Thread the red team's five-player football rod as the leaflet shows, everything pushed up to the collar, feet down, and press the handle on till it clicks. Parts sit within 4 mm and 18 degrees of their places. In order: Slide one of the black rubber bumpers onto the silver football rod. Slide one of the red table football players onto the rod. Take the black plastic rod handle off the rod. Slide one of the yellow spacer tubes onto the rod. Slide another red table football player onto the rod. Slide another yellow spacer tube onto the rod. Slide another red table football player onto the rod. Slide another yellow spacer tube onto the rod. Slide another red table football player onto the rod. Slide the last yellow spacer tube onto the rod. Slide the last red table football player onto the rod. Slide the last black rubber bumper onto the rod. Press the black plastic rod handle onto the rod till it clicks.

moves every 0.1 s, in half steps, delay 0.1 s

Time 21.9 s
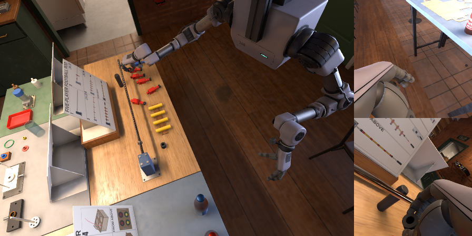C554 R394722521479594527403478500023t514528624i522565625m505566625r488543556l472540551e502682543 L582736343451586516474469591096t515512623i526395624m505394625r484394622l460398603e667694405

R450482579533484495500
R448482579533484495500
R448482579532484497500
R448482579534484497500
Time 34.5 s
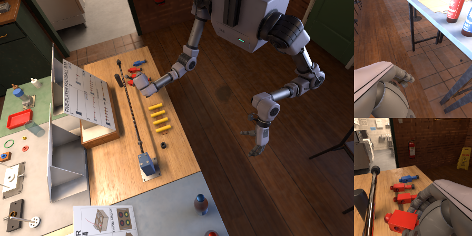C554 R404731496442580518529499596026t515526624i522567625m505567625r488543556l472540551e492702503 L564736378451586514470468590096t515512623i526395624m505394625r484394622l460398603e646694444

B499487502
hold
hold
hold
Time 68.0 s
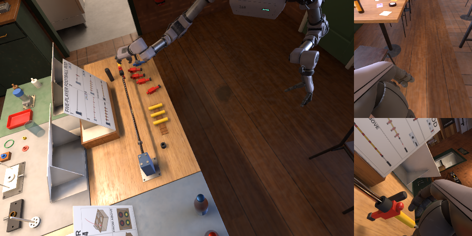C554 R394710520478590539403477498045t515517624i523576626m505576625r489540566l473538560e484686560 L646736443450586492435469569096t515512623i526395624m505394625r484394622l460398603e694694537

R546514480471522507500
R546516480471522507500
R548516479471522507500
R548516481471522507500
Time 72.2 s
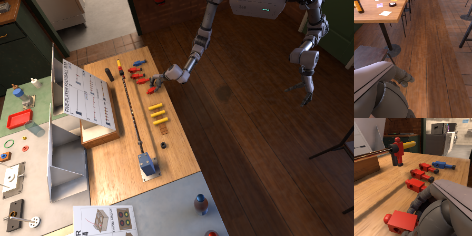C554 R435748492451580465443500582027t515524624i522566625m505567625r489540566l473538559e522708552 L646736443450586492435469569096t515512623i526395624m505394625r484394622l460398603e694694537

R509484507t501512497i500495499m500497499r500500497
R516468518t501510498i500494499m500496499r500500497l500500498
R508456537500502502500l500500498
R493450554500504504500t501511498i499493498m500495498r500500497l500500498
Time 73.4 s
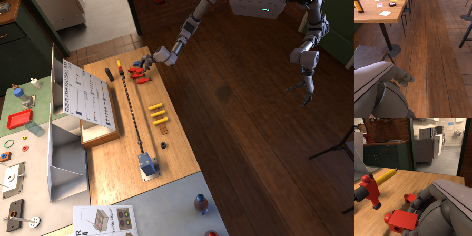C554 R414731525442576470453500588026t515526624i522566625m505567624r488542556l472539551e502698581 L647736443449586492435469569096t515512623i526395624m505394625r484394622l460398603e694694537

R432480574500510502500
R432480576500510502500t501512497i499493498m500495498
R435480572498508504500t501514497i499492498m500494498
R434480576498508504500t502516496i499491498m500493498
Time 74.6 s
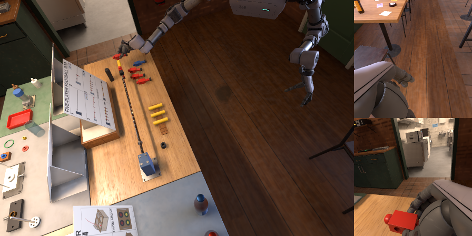C554 R373723557434572477467500595025t514526624i522566626m505567625r488543556l472540551e481677587 L647736443450586492435469569096t515512623i526395624m505394625r484394622l460398603e694694537

Rt502513497i499493498m500495498
Rt502510497i500494498m500496498
hold
Rm500496499
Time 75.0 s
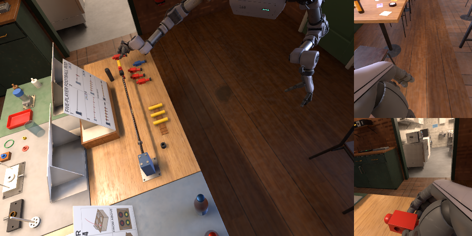C554 R373723557434572477467500595026t515526624i522566625m505567625r488543556l472540551e481677587 L646736443450586492435469569096t515512623i526395624m505394625r484394622l460398603e694694537

R505502494500502500500
R510502485
R510502477500502500500
R508502479
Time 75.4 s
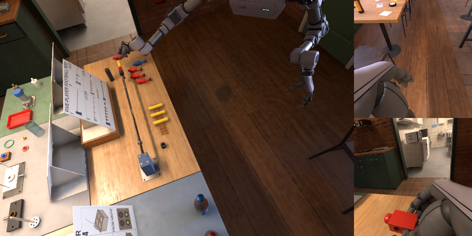C554 R374723555434572478468500595026t515526624i522567625m505567625r488543556l472540551e481678586 L647736443450586492435469569096t515512623i526395624m505394625r484394622l460398603e694694537

R509502475
R512500465
R514500457m500495498
R512500461t501510498
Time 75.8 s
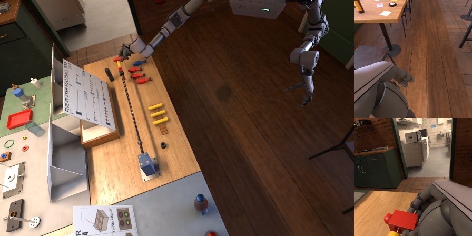C554 R377724547434572478469500595026t515526624i522567625m505567625r488543556l472540551e483682580 L647736443450586492435469569096t515512623i526395624m505394625r484394622l460398603e694694537

R509500473
Rm500496499
Rt501510498i499492498
Rt501512498i499491498m500494498
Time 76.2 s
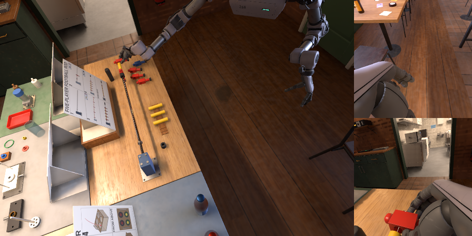C554 R378724544434572479469500595026t515527624i522568626m505568625r488543556l472540551e484684577 L646736443450586492435469569096t515512623i526395624m505394625r484394622l460398603e694694537

Rt501513497i499489497m500492497
Rt501506499i500495499m500496499
Rt500499500i500499500m500500501
Ri500501500m500501500
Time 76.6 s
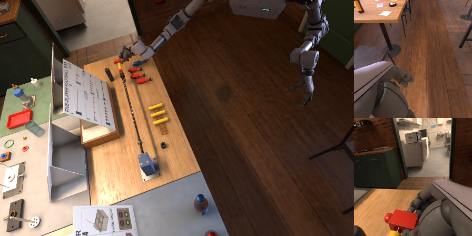C554 R378724544434572479469500595026t515527624i522568626m505568625r488543556l472540551e484684577 L647736443450586492435469569096t515512623i526395624m505394625r484394622l460398603e694694537

Rt500499500
Rt500499499i500501499m500501499
Ri500501500m500501500
Rt501495500i500504500m500504500
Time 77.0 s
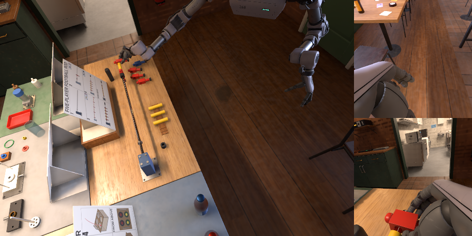C554 R378724544434572478469500595030t514525623i523570625m505570625r488543556l472540551e484684577 L647736443450586492435469569096t515512623i526395624m505394625r484394622l460398603e694694537

Rt501495500i500504500
Rt501495500i500504500
Rt501496500i500501500
R510496503
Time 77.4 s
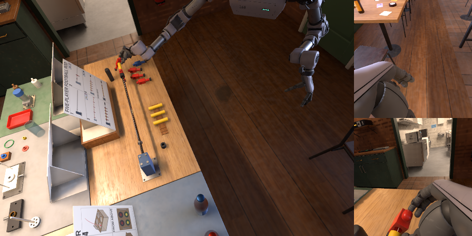C554 R378724544434572478469500595038t514521623i523574626m505573625r488543556l472540551e484684577 L647736443450586492435469569096t515512623i526395624m505394625r484394622l460398603e694694537

R529492511
R551490513502496500500t500501501r500499502l500499502
R568488503510488503500r500498506l500499504
R566494484516482504500r500497507l500499505
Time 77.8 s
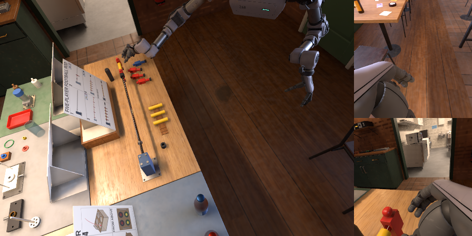C554 R388722545434572478465497594039t515520624i523574626m505574625r488542558l473539553e485681589 L646736443450586492435469569096t515512623i526395624m505394625r484394622l460398603e694694537

R552500463521476506500r500498506l500499505
R537504451523472508500r500500504l500499504
R533506447523470508500r500500503l500499503
R533506451523470508500
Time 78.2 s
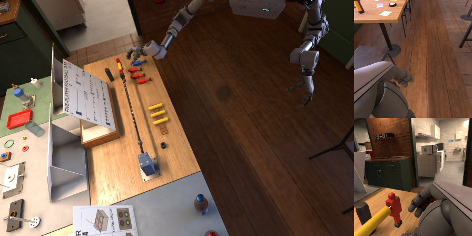C554 R397722536435572477448480583039t515520624i523574626m505574625r489540565l473538558e492687589 L646736443450586492435469569096t515512623i526395624m505394625r484394622l460398603e694694537

R533506451525470509500l500500501
R531506451523472508500l500500501
R531506449523472508500
R533506449523470508500
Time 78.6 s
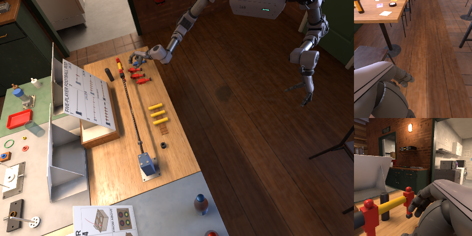C554 R403723526435572477436464568039t515520624i523574626m505574625r489540566l473538559e497692587 L646736443450586492435469569096t515512623i526395624m505394625r484394622l460398603e694694537

R533506449523470508500
R531506451523470508500
R531506449523470508500
R531506451523472508500
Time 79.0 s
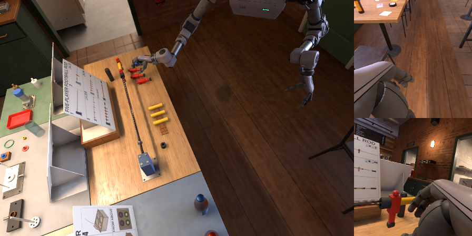C554 R411724514436573476425448541039t515520624i523574626m505574625r489540566l473538560e504698584 L646736443450586492435469569096t515512623i526395624m505394625r484394622l460398603e694694537

R531506451523472508500
R533506451523470508500
R533506451521470508500
R533506451523470508500
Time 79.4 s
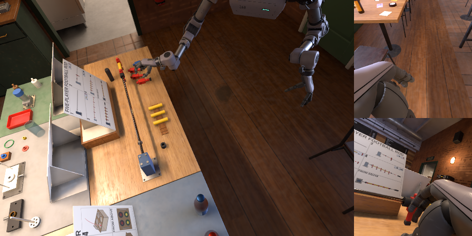C554 R418726503437573476423438514039t515520624i523574626m505574625r489540566l473538560e509701581 L646736443450586492435469569096t515512623i526395624m505394625r484394622l460398603e694694537

R531506451523470508500
R531504451523472508500
R531504451523472508500
R531504449523470508500
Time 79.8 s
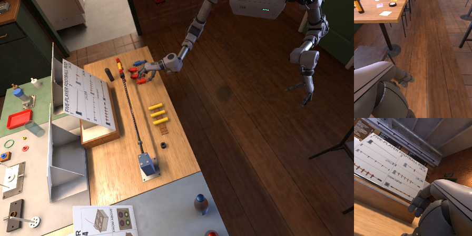C554 R425727492437574476427433486039t515520624i523574626m505574625r489540566l473538560e513704578 L646736443450586492435469569096t515512623i526395624m505394625r484394622l460398603e694694537

R531506451521470506500
R531506451521470506500
R533506451523470508500
R533504451523472508500
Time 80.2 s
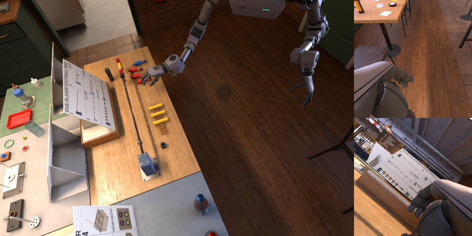C554 R432728481438575476437434459039t515520624i523574626m505574625r489540566l473538560e516706574 L646736443450586492435469569096t515512623i526395624m505394625r484394622l460398603e694694537

R533504449523472508500
R531506449523470508500
R531506451523470506500
R531504451523472506500
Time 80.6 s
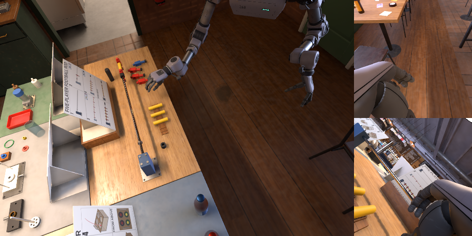C554 R438729471439575476450439438039t515520624i523574626m505574625r489540566l473538560e519707569 L647736443450586492435469569096t515512623i526395624m505394625r484394622l460398603e694694537

R533504449523472508500
R533506449525470509500
R531506451525472509500
R531504453525472509500
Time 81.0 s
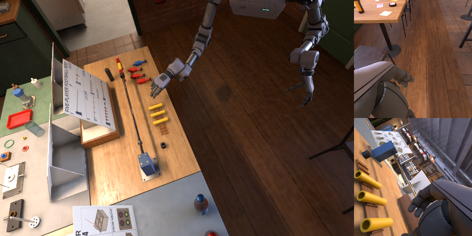C554 R445730460440576476469450419039t515520624i523574626m505574625r489540566l473538560e524709560 L647736443450586492435469569096t515512623i526395624m505394625r484394622l460398603e694694537

R533504451525470509500
R533504449525470509500
R533506449525470509500
R531506451523472508500
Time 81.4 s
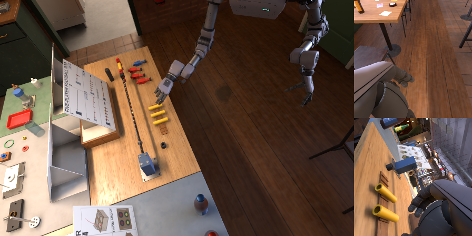C554 R453732448440576478493467406039t515520624i523574626m505574625r489540566l473538560e528709547 L646736443450586492435469569096t515512623i526395624m505394625r484394622l460398603e694694537

R531504451523472506500
R533504451525472507500
R531504449525470509500
R529508451523472508500
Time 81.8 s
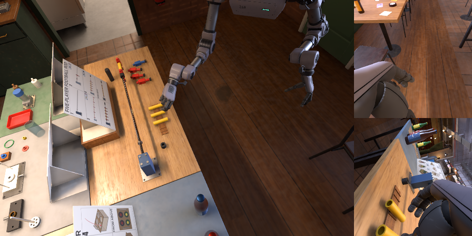C554 R460733437440577479516485402039t515520624i523574626m505574625r489540566l473538560e529706536 L646736443450586492435469569096t515512623i526395624m505394625r484394622l460398603e694694537

R525510452523474508500
R516520459520478506500
R501530472510486503500
R491528487504494500500
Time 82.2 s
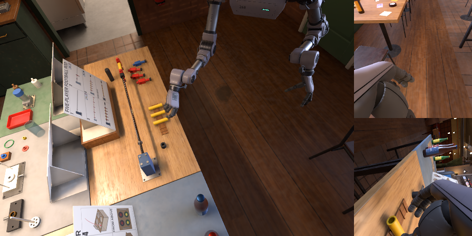C554 R463736429439577480531499405039t515520624i523574626m505574625r489540566l473538560e529702527 L647736443450586492435469569096t515512623i526395624m505394625r484394622l460398603e694694537

hold
hold
R500502500
hold
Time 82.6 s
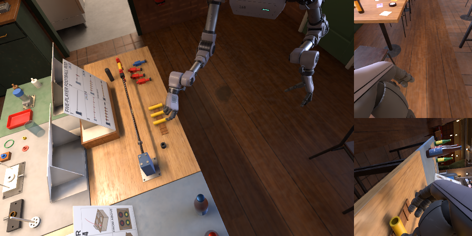C554 R462739428440577480532500405039t515520624i523574626m505574625r489540566l473538560e527701525 L647736443450586492435469569096t515512623i526395624m505394625r484394622l460398603e694694537

hold
R492508497
R486520497
R482526494
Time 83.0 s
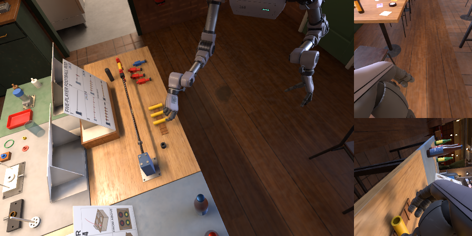C554 R461740427440577480532500405039t515520624i523574626m505574625r489540566l473538560e527701525 L647736443450586492435469569096t515512623i526395624m505394625r484394622l460398603e694694537

R482526494
R486524495
R490522497
R494512497
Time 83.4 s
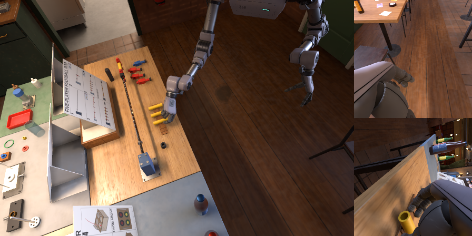C554 R457747426440577480532500405039t515520624i523574626m505574625r489540566l473538560e524699523 L646736443450586492435469569096t515512623i526395624m505394625r484394622l460398603e694694537

hold
R500500500
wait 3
Rt500503500i500496500m500497500
Rt500507500i499492500m500493500
